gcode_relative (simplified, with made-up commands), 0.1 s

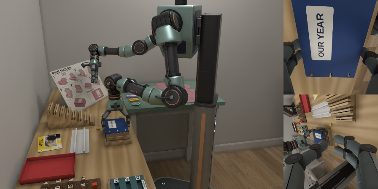R 577 14 215, -31 71 -63, 25 -58 -78, 10, tips 0 -14 146, 12 13 146, -12 13 146. L 305 295 71, -1 1 -100, -87 -50 0, 105, tips 0 63 146, 12 -59 147, -12 -59 147. Base. Camera -225 1408 668, 31 -89 -33, -94 -33 -1

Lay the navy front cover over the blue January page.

T1 G91 G1 X0.0 Y0.0 Z0.0 A0.0 B0.0 C0.0 S10.0
T2 G91 G1 X0.0 Y0.0 Z0.0 A0.0 B0.0 C0.0 S90.8
T2 M100 (thumb) 0.0 5.0 -1.0
T2 M100 (index) 0.0 -5.0 -1.0
T2 M100 (middle) 0.0 -3.0 -1.0
